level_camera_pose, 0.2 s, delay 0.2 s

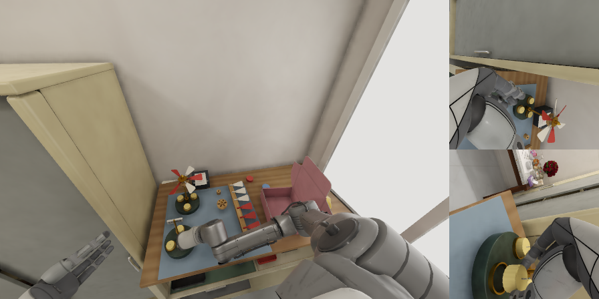R -176 746 350, -23 82 53, -92 -1 -38, 19, tips 14 25 134, 16 73 135, 7 48 68, -11 47 60. L -320 414 193, 41 1 91, 50 -84 -22, 104, tips 9 10 133, 25 -112 135, 6 -113 135, -11 -113 131. Base. Camera 1627, 0 56 83, 100 0 0
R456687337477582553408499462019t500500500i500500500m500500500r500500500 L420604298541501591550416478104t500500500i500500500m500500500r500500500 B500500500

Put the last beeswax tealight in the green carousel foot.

R456691337477582552408498462004t501514497i501488497
